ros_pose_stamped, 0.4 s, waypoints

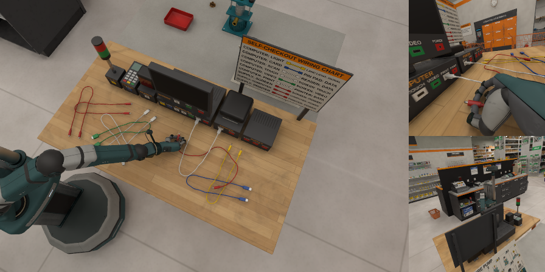R 558 610 849, -2 79 -62, 100 3 0, 1, tips 18 33 107, 21 55 109, 6 45 63. Base. Camera 864 253 2088, -14 32 -94, 91 41 0
pose: {position: {x: 0.5581, y: 0.6096, z: 0.8491}, orientation: {x: -0.625, y: -0.647, z: -0.305, w: 0.313}}
gripper: {position: 0.0015}
thumb: {thumb_x: 0.0181, thumb_y: 0.0335, thumb_z: 0.1069}
index: {index_x: 0.0215, index_y: 0.0545, index_z: 0.1092}
middle: {middle_x: 0.0063, middle_y: 0.0453, middle_z: 0.0628}
base: {forward: 0.0000, left: 0.0000, turn_left: 0.000}

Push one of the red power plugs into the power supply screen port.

pose: {position: {x: 0.5573, y: 0.6108, z: 0.8458}, orientation: {x: -0.625, y: -0.647, z: -0.303, w: 0.315}}
gripper: {position: 0.0078}
thumb: {thumb_x: 0.0181, thumb_y: 0.0282, thumb_z: 0.1071}
index: {index_x: 0.0209, index_y: 0.0594, index_z: 0.1094}
middle: {middle_x: 0.0064, middle_y: 0.0455, middle_z: 0.0630}
